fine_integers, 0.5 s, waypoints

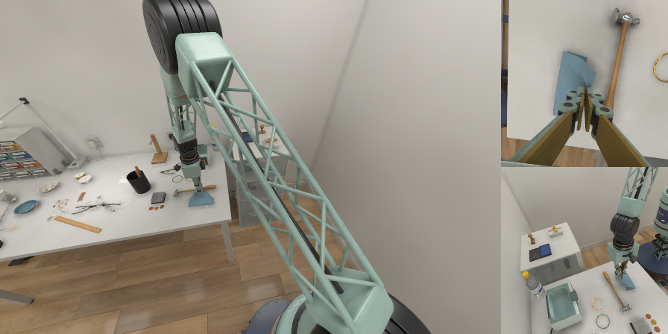R 741 367 67, 0 0 -100, 100 2 0, 2. Camera 62 194 829, 73 -14 -67, -19 -98 0
74087,36734,6713,-21989,-22399,7,151

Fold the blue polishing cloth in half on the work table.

73219,36690,5455,-22002,-22410,-16,0
